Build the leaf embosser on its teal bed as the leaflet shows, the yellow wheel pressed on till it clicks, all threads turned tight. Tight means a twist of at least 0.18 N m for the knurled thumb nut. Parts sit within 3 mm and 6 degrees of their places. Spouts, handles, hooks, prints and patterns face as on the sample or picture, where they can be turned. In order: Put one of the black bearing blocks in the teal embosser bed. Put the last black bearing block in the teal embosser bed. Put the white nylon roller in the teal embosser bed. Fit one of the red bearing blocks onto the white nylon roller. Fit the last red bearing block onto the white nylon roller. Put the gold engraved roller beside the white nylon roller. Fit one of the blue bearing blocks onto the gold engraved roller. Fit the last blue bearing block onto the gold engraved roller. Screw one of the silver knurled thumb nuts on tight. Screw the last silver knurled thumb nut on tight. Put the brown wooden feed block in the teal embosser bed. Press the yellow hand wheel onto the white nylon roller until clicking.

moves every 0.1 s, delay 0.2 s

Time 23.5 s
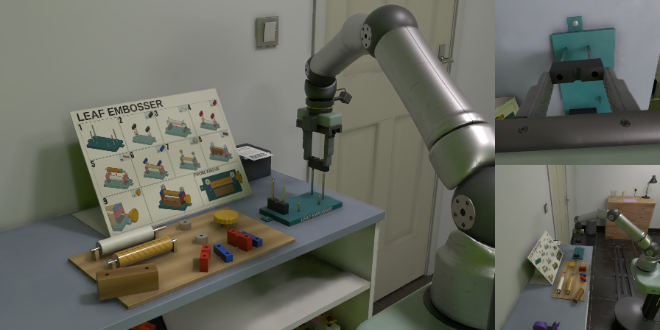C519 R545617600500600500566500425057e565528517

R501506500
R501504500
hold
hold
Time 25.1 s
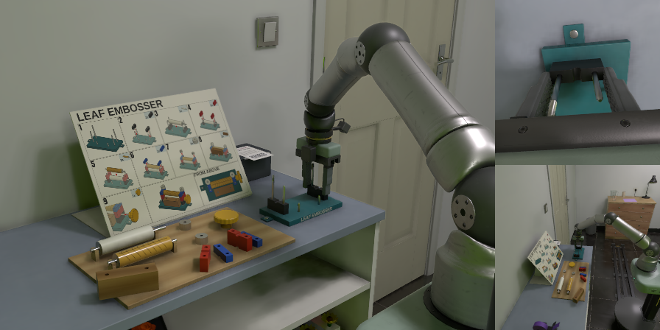C519 R545635600500600500566500425057e564536521

hold
R499500500
R499495500
R500486500
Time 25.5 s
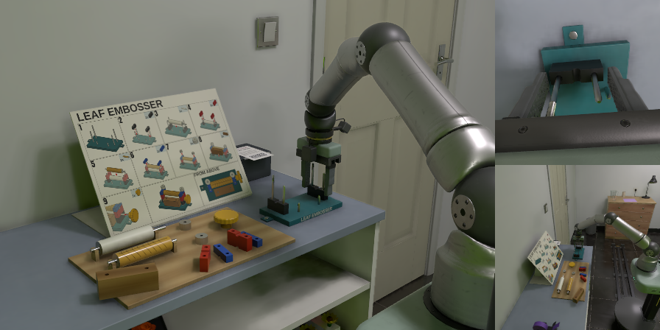C519 R546635600500600500566500425067e564536521

R500473500
R500461500
R494459496
R483466489
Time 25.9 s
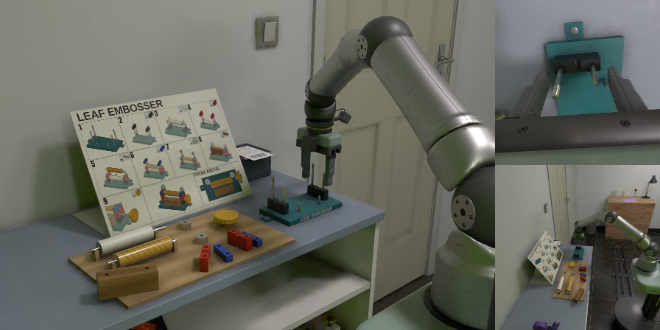C519 R546624600500600500566500425067e565531518

R468478479
R455488471
R448496465
R446501464
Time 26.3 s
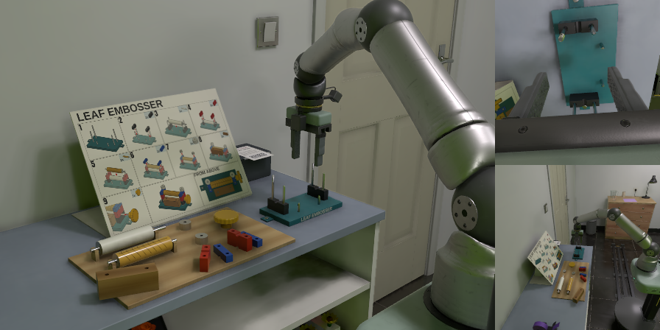C519 R536614593500600500566500425067e562525513

R445502463
R445503463
R445503463
R445503464
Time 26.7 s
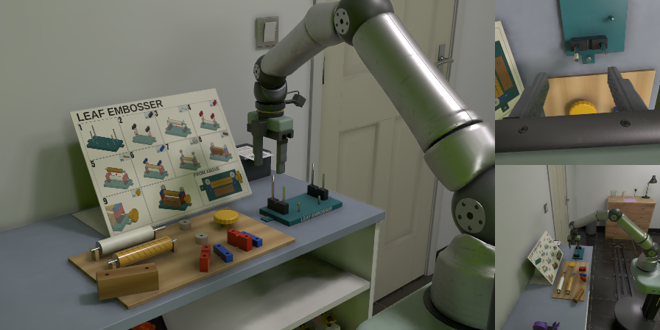C519 R511614577500600500566500425067e551520504

R445503464
R445503463
R445503463
R445503464e477512487
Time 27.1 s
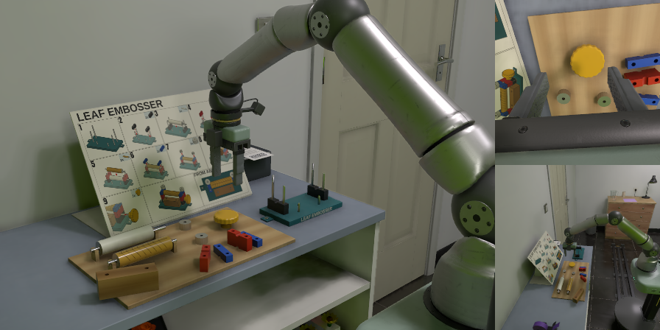C519 R487615560500600500566500425067e539521496

R445502464
R446503464
R447504464
R451506467
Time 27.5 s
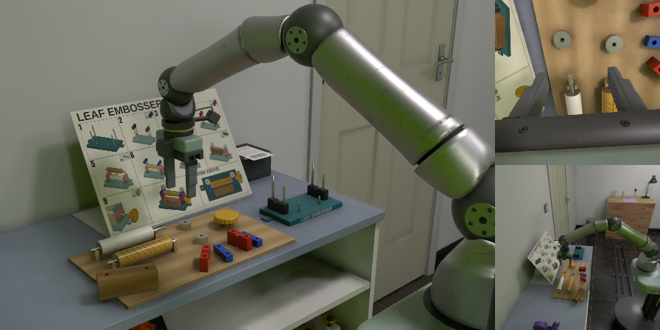C519 R459616542500600500566500425067e525528487

R458509472
R466515478
R478518486
R491519494
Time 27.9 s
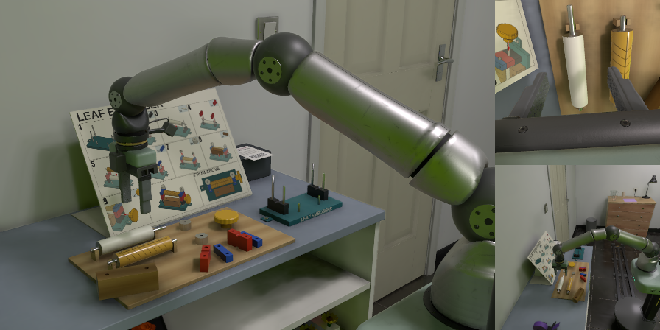C519 R442620530501600500566500425067e516537483

R499513499
R500506500
R500501500
hold
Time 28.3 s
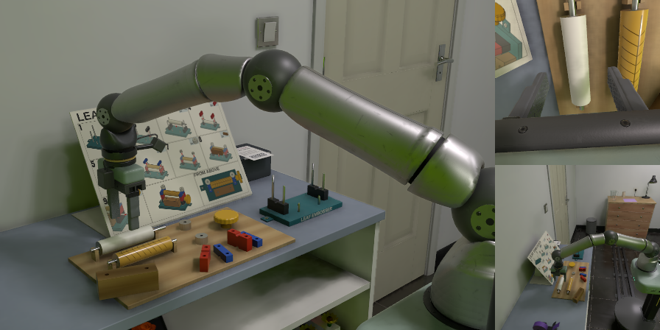C519 R438626527500600500566500425067e512543482

hold
R500506500500500500489
R500513500
R501519500
R501522500
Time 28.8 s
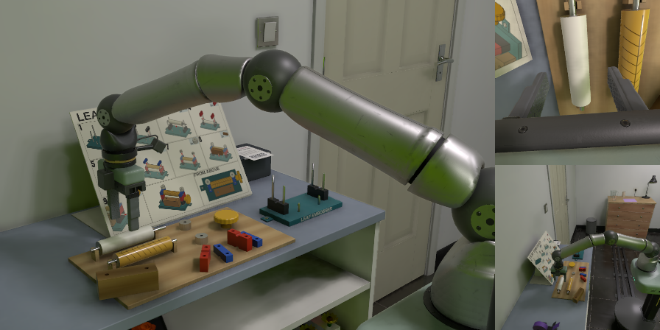C519 R438628527500600500566500425058e512544482

R500519500
R499513501
R500506500
R500502500
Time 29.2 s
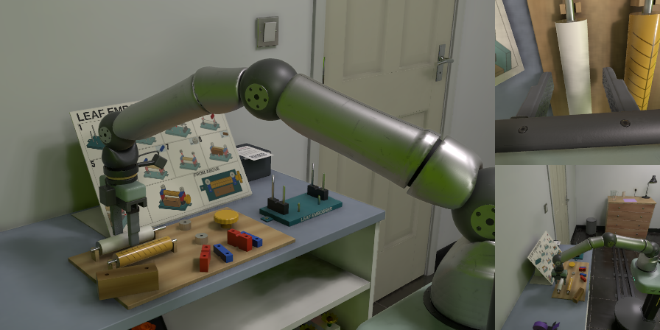C519 R438637527500600500566500425056e511548483

hold
hold
R500500500500500500460
R500500500500500500460
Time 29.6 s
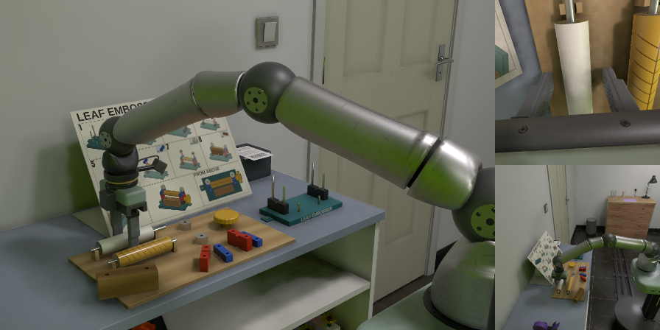C519 R438638527500600500566500425056e511548483

R500500500500500500460
hold
R500499500
R500492500
R500481500
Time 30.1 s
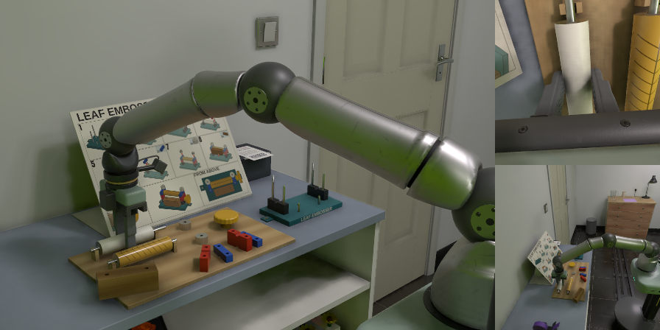C519 R438638527500600500566500425029e511548483

R502467502
R507459504
R519461512
R532470521
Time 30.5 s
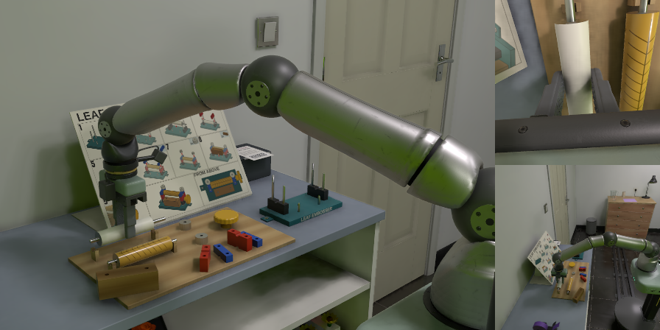C519 R438630528500600500566500425029e512544482

R543480529
R549488531
R551493533
R552495533
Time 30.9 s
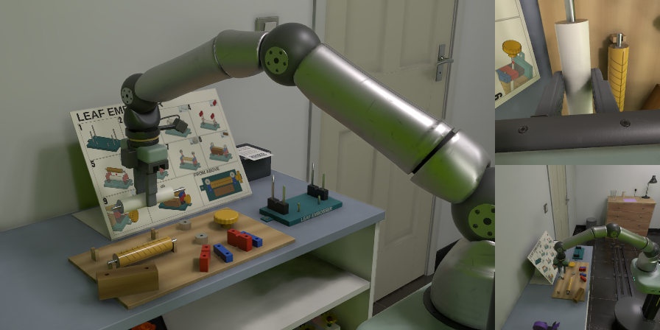C519 R451617536500600500566500425029e521531485

R552496533
R552496533
R552496534e527490517
R552496534
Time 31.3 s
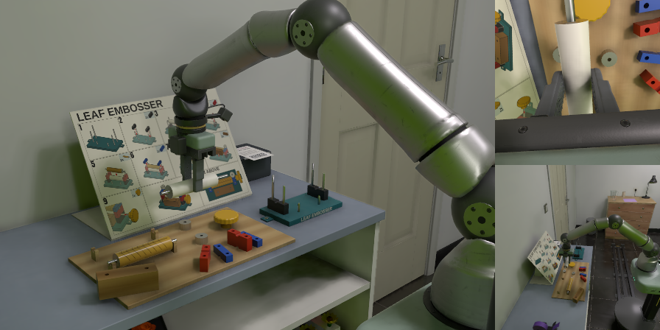C519 R474615551500600500566500425029e532522490

R552496533
R551496533
R552496533
R551497533
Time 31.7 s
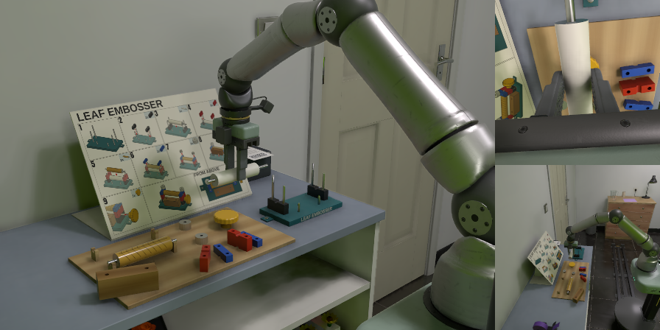C519 R498614566500600500566500425029e544519497

R548498531
R545501528
R537505524
R529510519
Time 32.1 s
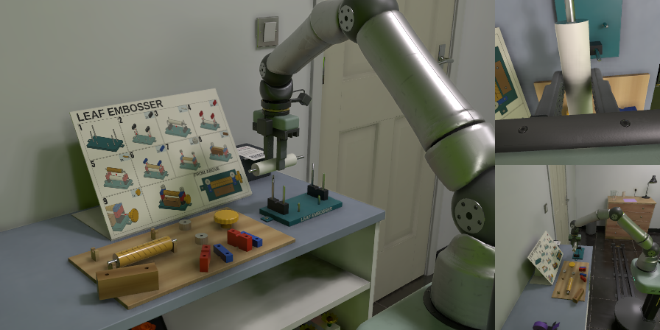C519 R520613581500600500566500425029e554519504

R516517511
R506521503
R500522500
R500521500
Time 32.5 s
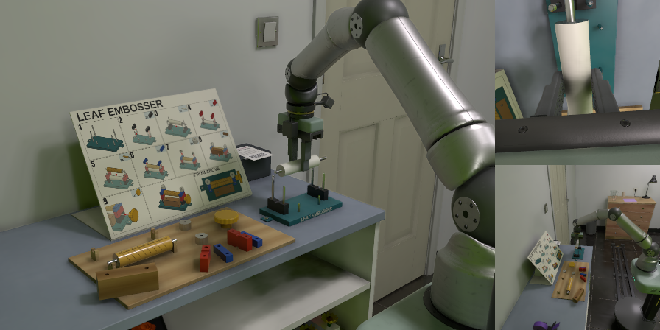C519 R533618589500600500566500425029e559523510

R500518500
R500514499
R500508500
hold
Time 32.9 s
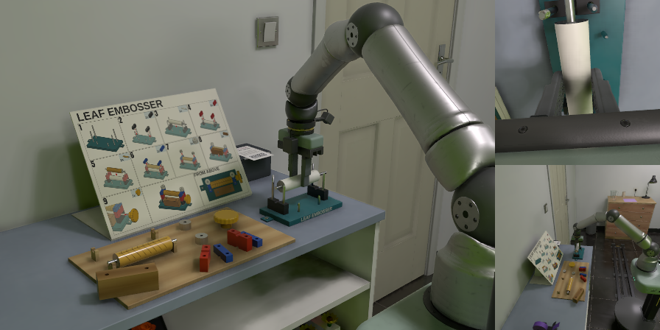C519 R533628589500600500566500425029e558527513

hold
hold
R500499499
R500501499
R500503500
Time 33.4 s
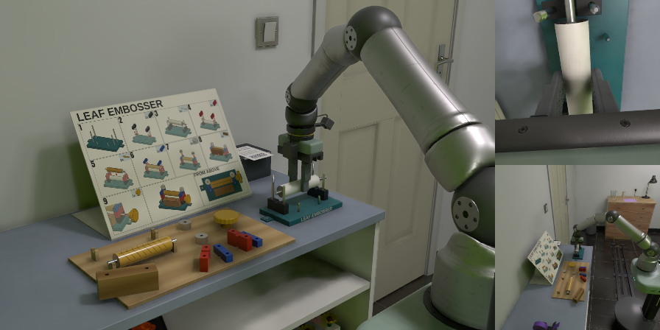C519 R533630589500600500566500425029e557528514

R500504500
R500504500
R500504499
R500504500
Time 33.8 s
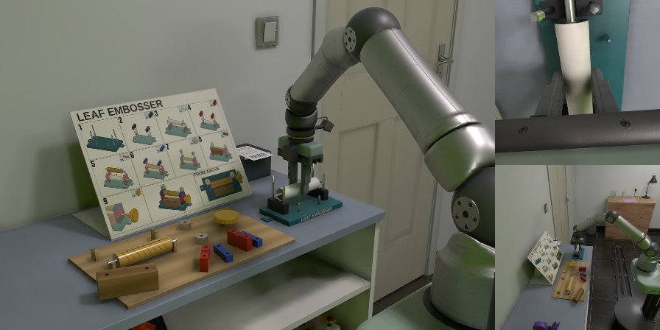C519 R533632589500600500566500425029e557529514

R499503500
R500503500
R500503500
R500502500
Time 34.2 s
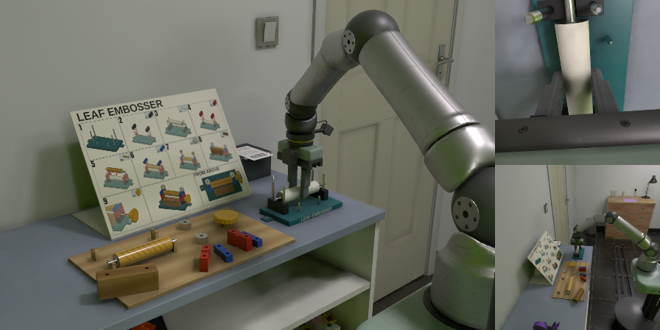C519 R533634589500600500566500425029e557530515

hold
hold
R500500500500500500540
R500500500500500500540
R500499500500500500537
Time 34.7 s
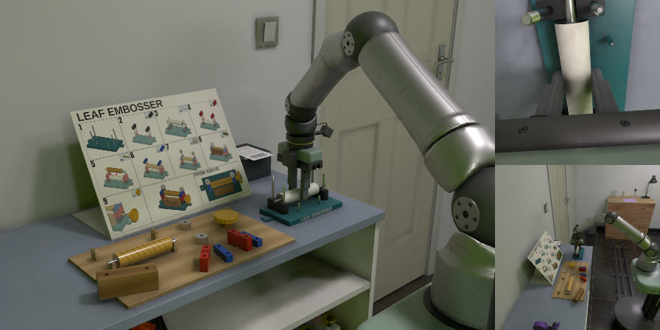C519 R533636589500600500566500425029e557531515

hold
R500499499
R500491499
R500481500
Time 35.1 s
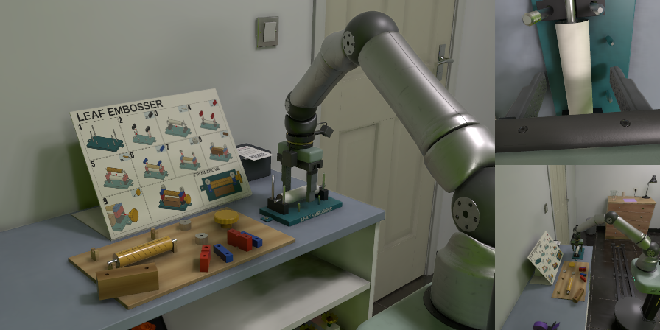C519 R533635589500600500566500425072e557530515

R500468500
R499461498
R494465489
R487475478500499500500
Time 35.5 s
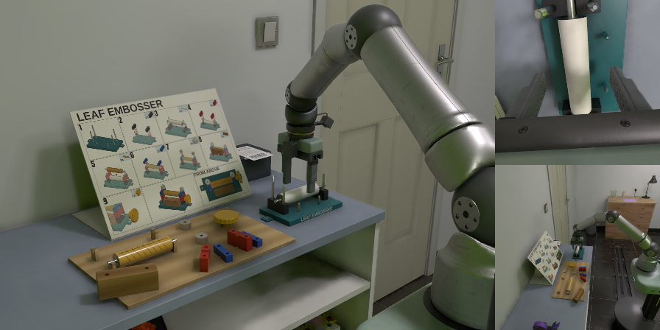C519 R533627589500600500566500425072e558527513

R477486464500498500500e497477477
R470495452499497500500
R467501447499496500500
R466504446500496500500
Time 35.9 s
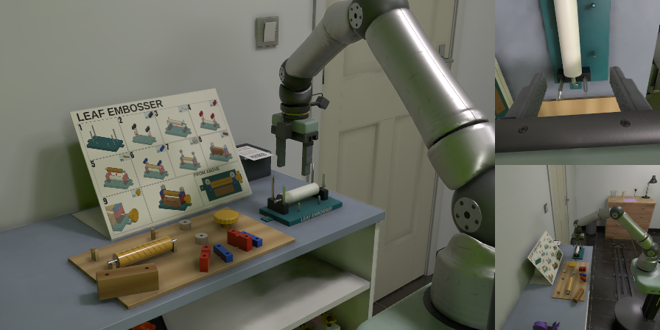C519 R527615579500600500567500426072e557517504

R466505445500497500500
R466506446500497500500
R468507449500497500500
R472509454499498500500
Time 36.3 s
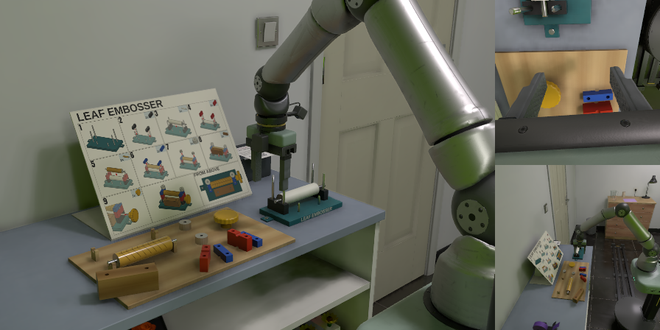C519 R512617555500600500571500430072e552508491

R477514463499498500500
R483519473
R491519486500499500500
R498516496
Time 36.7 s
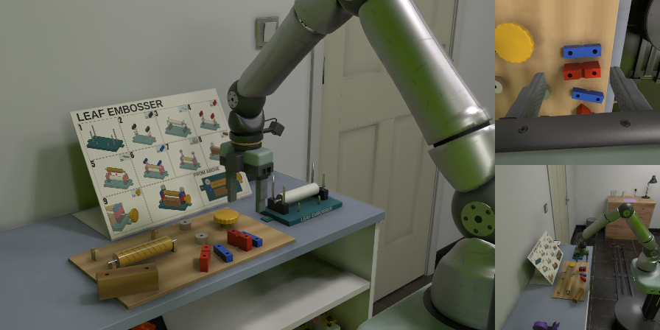C519 R500621535500600500574500433072e547506482

R500510500
hold
hold
hold
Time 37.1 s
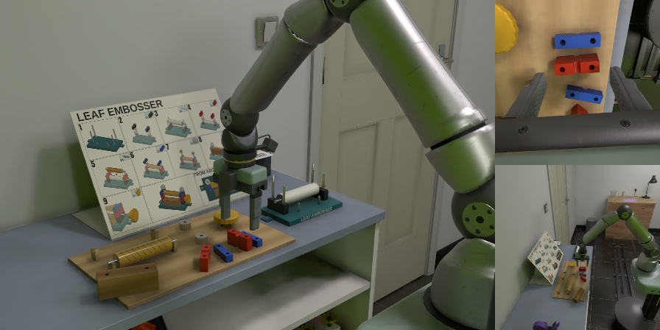C519 R498628531500600500574500433072e543508483

R500508500
R501517500
R501521500
R500517501
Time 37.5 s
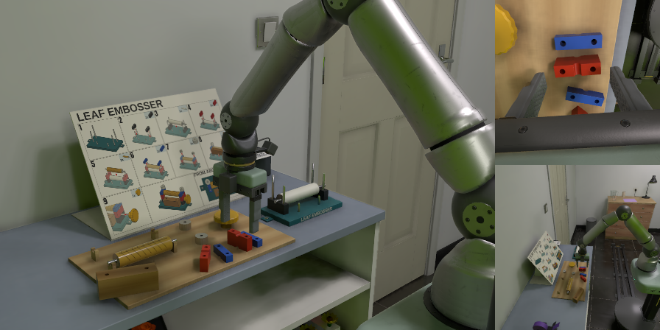C519 R498631531500600500574500433072e543509483

R500510500
R500503500
hold
hold
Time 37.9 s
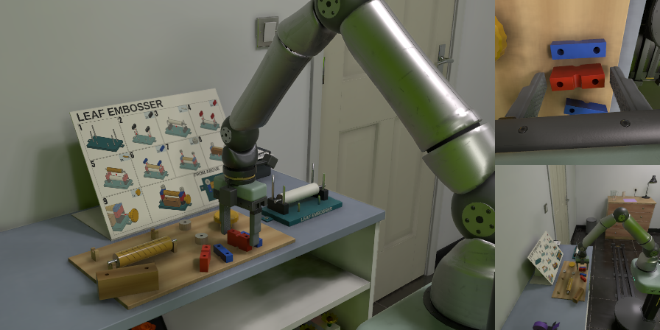C519 R498637531500600500574500433072e540512486

R500500500500500500460
R500500500500500500460
R500500500500500500460
R500500500500500500490
R500495500500500500490
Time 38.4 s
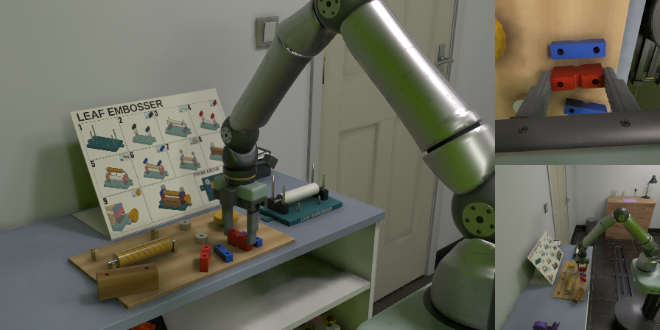C519 R498637531500600500574500433057e540512486

R500487500500500500490
R502475505
R505463513500501500500
R512459524500502500500
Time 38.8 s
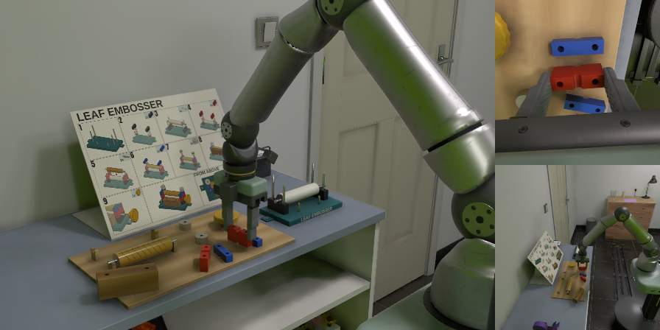C519 R498633531500600500575500433057e541511485

R518463536500503500500
R522469545499504500500
R524475550500504500500e515504520
R525479551500503500500
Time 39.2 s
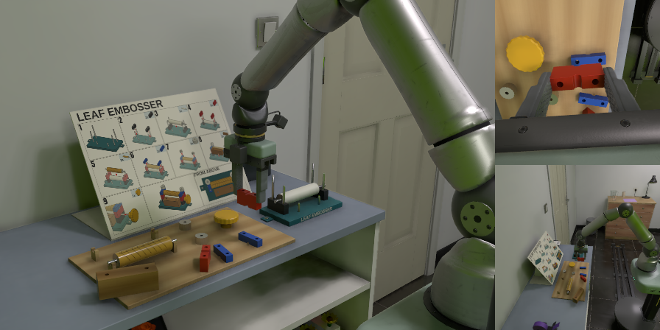C519 R504616544500600500572500431057e548506484

R524482550500503500500
R522486545500503500500
R519491539501503500500
R514499529501502500500
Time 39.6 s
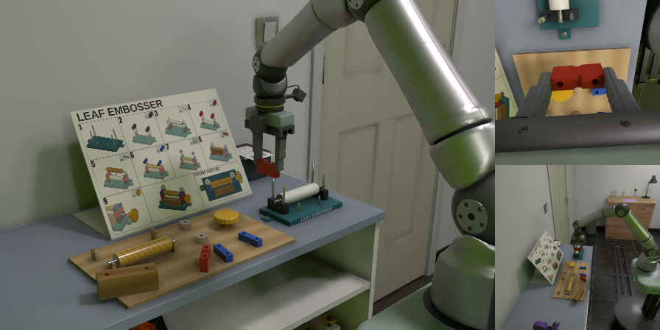C519 R515607567500600499568500427057e554510493

R508507517500501500500
R504510508500501500500
R501511503
R500510500
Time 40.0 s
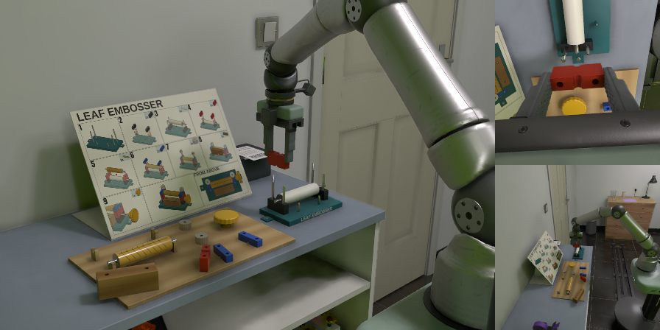C519 R520607577500600499566500425057e555515501

R499510499
R500507499
R500503500
R500501500
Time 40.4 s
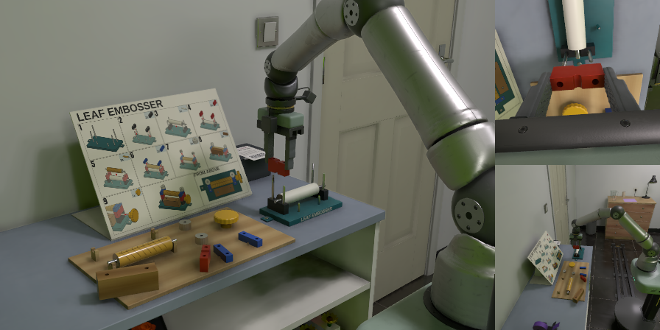C519 R520612578500600500566500425057e554517502

hold
hold
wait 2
R500502500
R500504500
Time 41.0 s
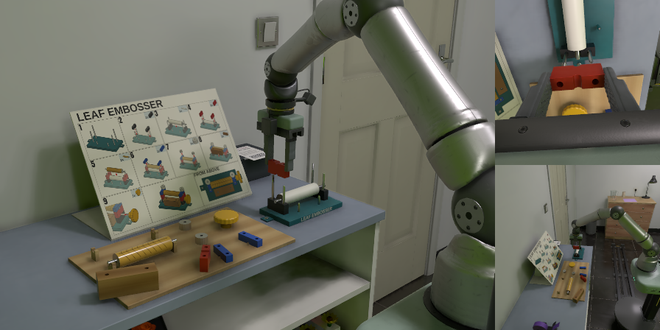C519 R520612578500600500566500425057e554517502

R500505500
R500505500
R500505500
R500505500
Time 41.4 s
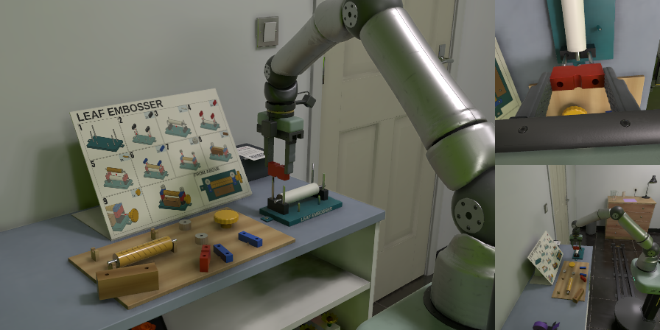C519 R520614578500600500566500425057e554517503

R500505500
R500505500
R500505500
R500506500
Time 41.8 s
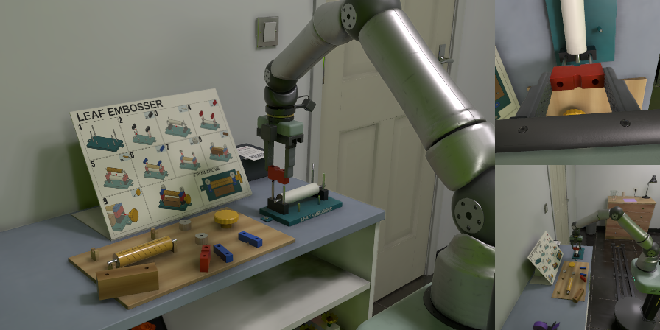C519 R520616578500600500566500425057e554518504

R500506500
R500505500
hold
hold
